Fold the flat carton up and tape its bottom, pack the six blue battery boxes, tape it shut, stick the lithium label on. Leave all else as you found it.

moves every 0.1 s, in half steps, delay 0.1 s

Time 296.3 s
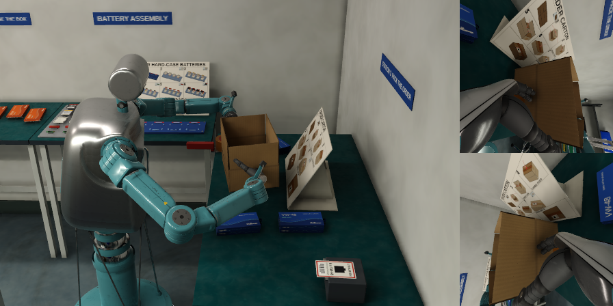C527 R516720658455482587557570544096t515488623i523609623m503607625e462719566 L506720747477482404434431529096t515512623i523390622m504394625e428713795

R509508523485506539500i500495502e521476508 L514510486505496543500i500508503m500500501
R506514519489504530500i499493503m501501501e517482511 L512514485502498533500i500507502m501499501
R503518514494502521500i499493502 L508520486500502523500i499507502
R499522513499500515500i498492502m502500501 L503522486499502515500i499506501
R499528513502498511500m502500501 L502526488498502510500i498507502
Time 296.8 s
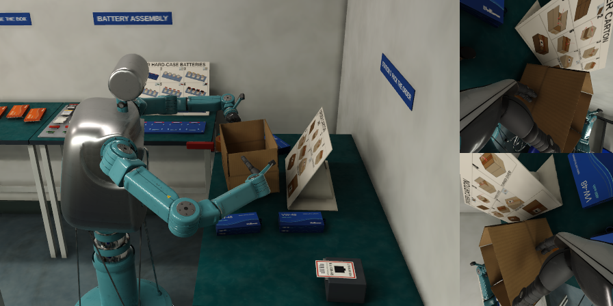C527 R519725661465483592539586531096t515488623i522601625m503608625e465715567 L509725746487482402455414522096t515512623i522398625m503394625e430711794

R498530512503496508500i499495501m503499501 L502532488495504507500i498507502m502499500
R498532512504496506500i499496501 L501536487494504504500i499508502
R496534509i499499500 L500536489495504502500i499506501
R496526499i499505499 L497524501i500504501m502498500
R499510480506498502500i500508498m501501501 L495510518m501497500
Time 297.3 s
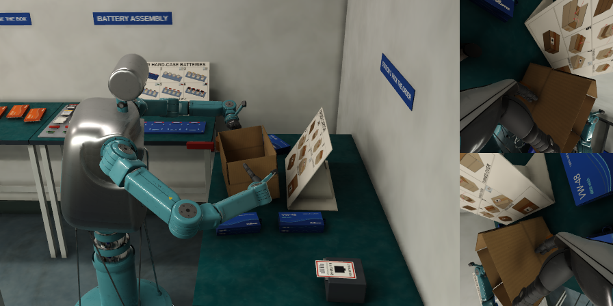C527 R519733660465481592535588531096t515488623i521597626m505607626e465718569 L509733746487481403459412522096t515512623i520405627m505394625e432714792

R504500467i500508498 L495500530i500497500
R503500463m499499500 L495500536i500491498m499500500
R502502473 L498500527i500490498m499501500
R503500486500500500500i500501500m499500499 L499500515i501492498
R502500494
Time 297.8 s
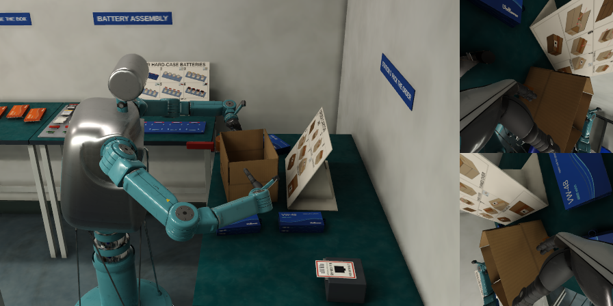C527 R520734654465480591535588533096t515488623i521605624m505606626e463718567 L508733753486480403459412524096t515512623i521396625m505393626e433714792

L499500502
hold
hold
R490500492500484478500 L457500501e452492531
R478500485499468457500 L414500501e407484554
R472498483499460446500 L392500504e389476556
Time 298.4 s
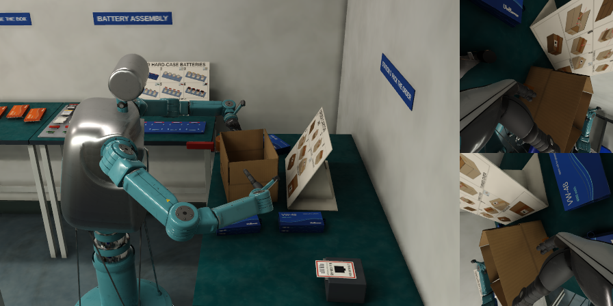C527 R519734652456484588541584536096t515488623i521606624m504607625e464718568 L503734753486480403458412524096t515512623i522394624m505393626e424712797

R472498483499460446500 L399500500e403470542
R473500481500458449500 L436500499
R473498481500458449500
R472498483499460446500
R470498484499460446500e503484493
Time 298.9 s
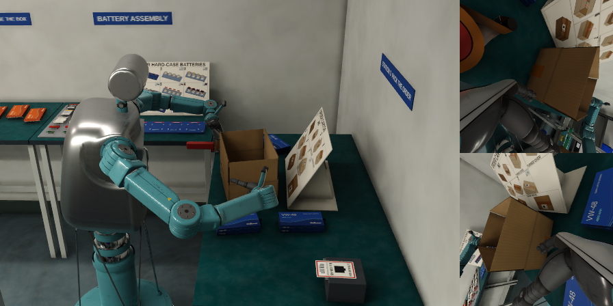C527 R510734646426514566560559554096t515488623i521606624m504607625e465717569 L486733753486480403458412524096t515512623i522394624m505393626e410708803

R468498483498460448500
R468498482500460449500
R468496483501460447500
R466498483501460447500
R464498482498460448500
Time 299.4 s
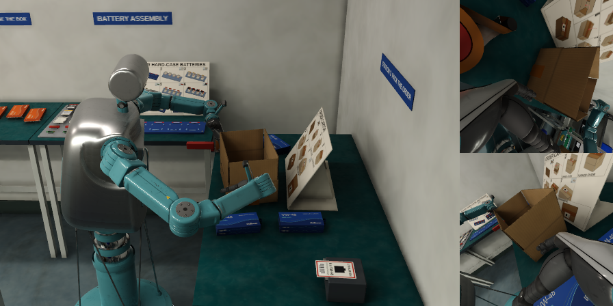C527 R501735641423552538558530576096t515488623i521606624m504607625e464714565 L486733754486480403458412524096t515512623i522394624m505393626e410708803

R464498482498460448500
R464498482498460448500
R462498481500460449500
R461498483500460449500e475484469
R460500482500460449500
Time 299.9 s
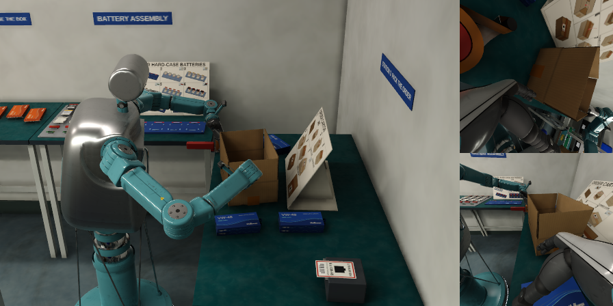C527 R493736636444582515538509592096t515488623i521606624m504607625e460712560 L486733754486480403458412524096t515512623i522394624m505393626e410708803

R460502481498460448500
R461502479498460448500
R460502481500460449500
R462502481501462453500
R475502486501476470500
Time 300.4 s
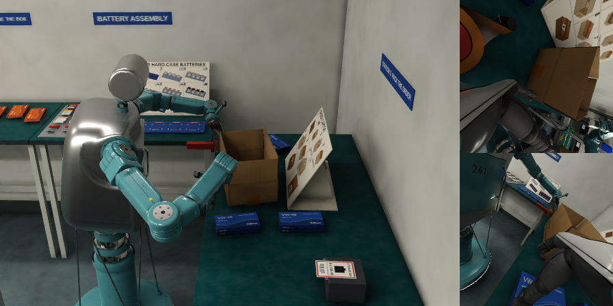C527 R484737630491600501500499600096t515488623i521606624m504607625e448706549 L486733754486480403458412524096t515512623i522394624m505393626e410708803

hold
L500500500
R500500500499500502500
hold
R499500502
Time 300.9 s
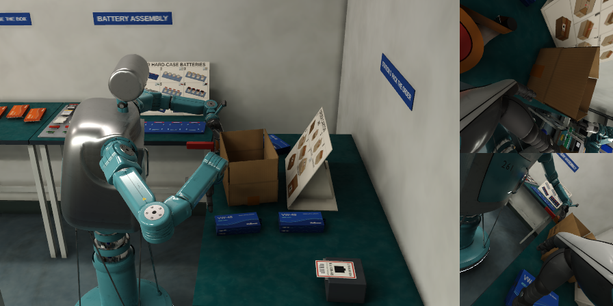C527 R482737628500600500493500600096t515488623i521606624m504607625e447706548 L486733753486480403458412524096t515512623i522394624m505393626e410708803

B501500500
B509498502
B524495504
B539492506
B546490508
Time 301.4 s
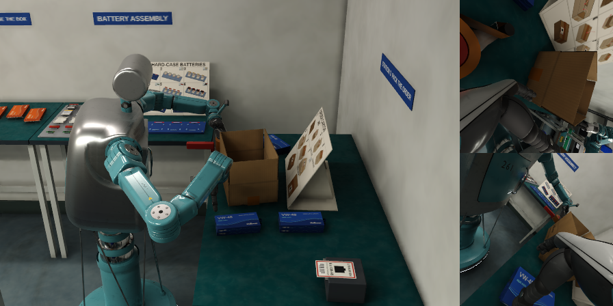C527 R491737629500600500492500600096t515488623i521606624m504607625e458706548 L494733754487480403458412524096t515512623i522394624m505393626e418708803

B544491508
R498498499 B533493506
B517497502
hold
hold
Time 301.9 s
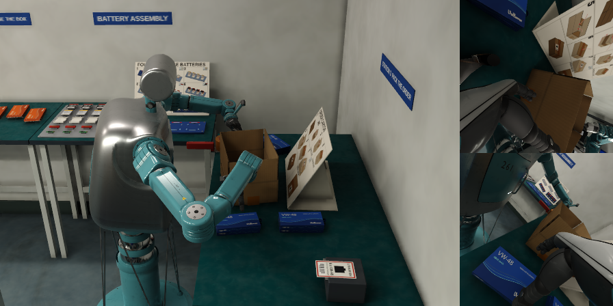C527 R508738630499600500490500600096t515488623i521606624m504607625e475706549 L509733755489480403458412523096t515512623i522394624m505393626e431708802

hold
hold
hold
hold
R500534500
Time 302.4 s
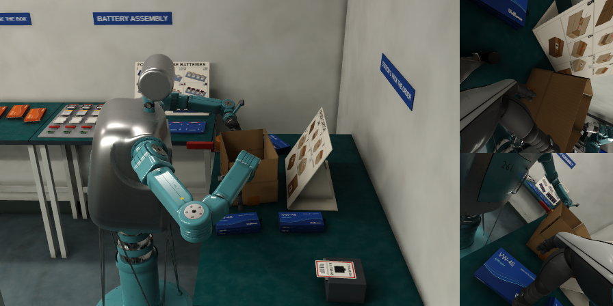C527 R507737630500600500490500600096t515488623i521606624m504607625e474706548 L508733755489480403458412523096t515512623i522394624m505393626e431708802

R503564499
R503556499
R502526501
hold
R500502500
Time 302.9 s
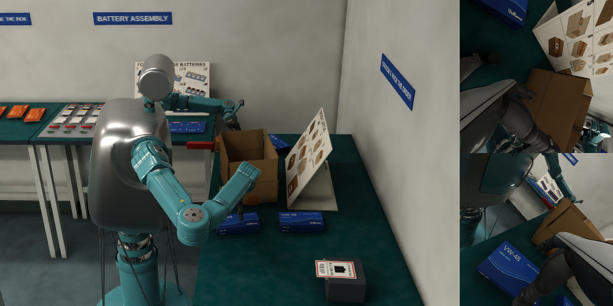C527 R507748630500600500490500600096t515488623i521606624m504607625e473709548 L508733755489480403458412523096t515512623i522394624m505393626e431708802

hold
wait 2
R499536504500496500500
R498572506500494500500
R500584504
R500570500499498497500
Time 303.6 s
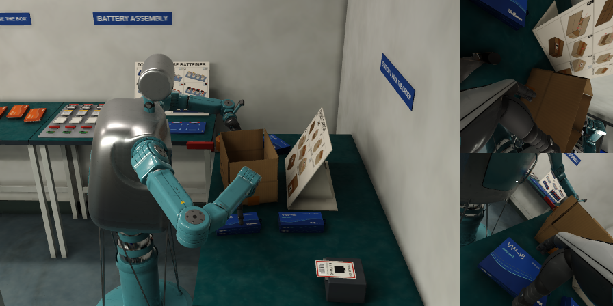C527 R507755630499600500488500599096t515488623i521606624m504607625e472712549 L508733755489480403458412523096t515512623i522394624m505393626e431708802

R500540500
R500514500
R500502500500500500500
Rt500505501i500498501m500497500
Ri500496501m500495500
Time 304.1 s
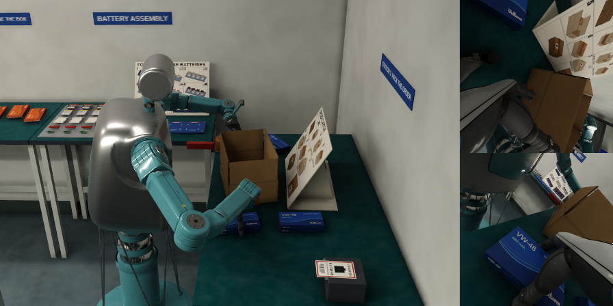C527 R507765630500600500487500599096t515489623i521605624m504606625e471715550 L508733755489480403458412523096t515512623i522394624m505393626e431708802

Rm500495500
Rt500508502i500496502m500499501
Rt500520503i500490503m500496501
Rt501532502i500481504m500492501
Rt501538500i499474504m500489500
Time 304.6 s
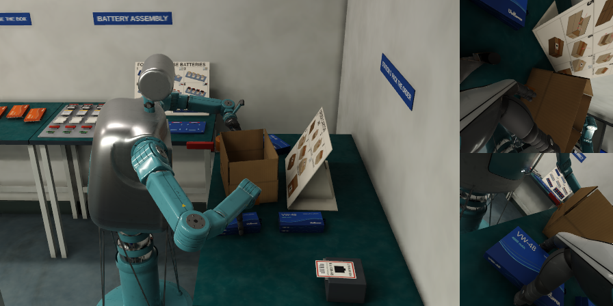C527 R507764630500600500487500599092t515495625i521603625m505601626e471715550 L508733755489480403458412523096t515512623i522394624m505393626e431708802

Ri499473504m500491500
Rt502535499i499472503m500492500
Rt503533499i499474503m500492500
hold
Rt503533499i499475503
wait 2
R500464500
R501426503
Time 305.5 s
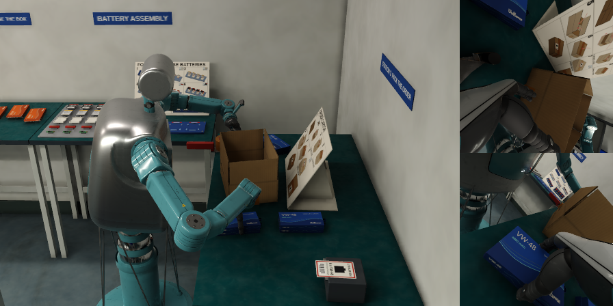C527 R507764630500600500487500599082t515501625i522600626m504597626e472714550 L508733755489480403458412523096t515512623i522394624m505393626e431708802

R506404513498500499500
R510398525496500500500
R512394537494500500500e559480535
R514392542494500500500
R514392542494502500500
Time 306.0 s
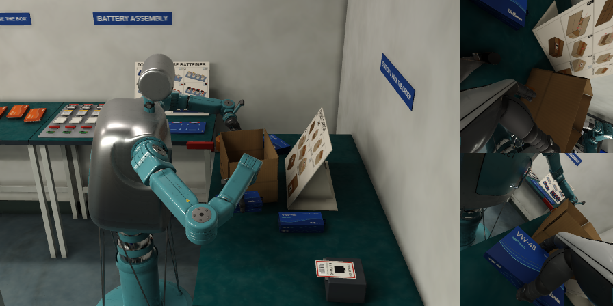C527 R509738636501600496487504599082t515501625i522600626m504597626e484709556 L508733755489480403458412523096t515512623i522394624m505393626e431708802

R516392542494502500500
R515394544492500499500t503532499i498474503
R514396548492500499500
R516404560494500500500
R517416573494502500500
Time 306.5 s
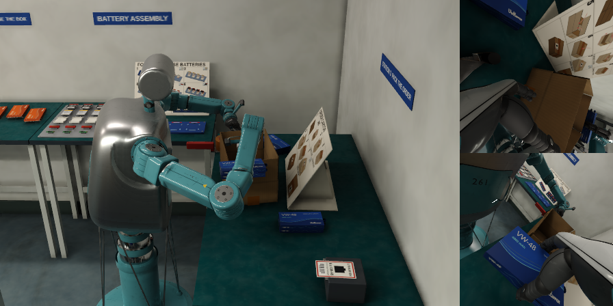C527 R513710648501599490488511599082t516501625i521600626m504597626e502697575 L508733755489480403458412523096t515512623i522394624m505393626e431708802

R517444590492502499500
R518474605493500497500
R517502613494500498500e526472600
R515522613494500498500
R513530608494502498500
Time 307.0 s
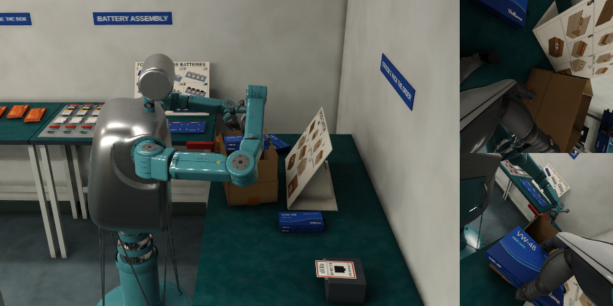C527 R518701673501598483489517598082t516501625i521600626m504596626e511687602 L508733755489480403458412523096t515512623i522394624m505393626e431708802

R511530596494502498500
R507520565
R504512529
R503504508
hold
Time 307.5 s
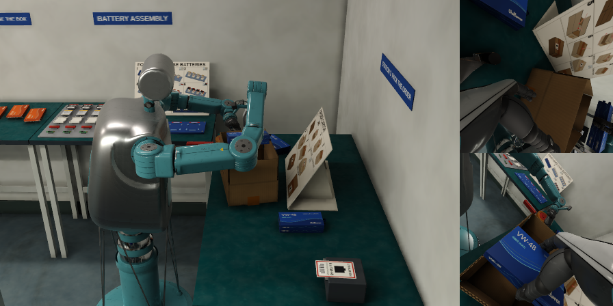C527 R520707690502598479489521597082t516501625i521600626m504596626e511686615 L508733755489480403458412523096t515512623i522394624m505393626e431708802

hold
hold
hold
R493538506
R488574510
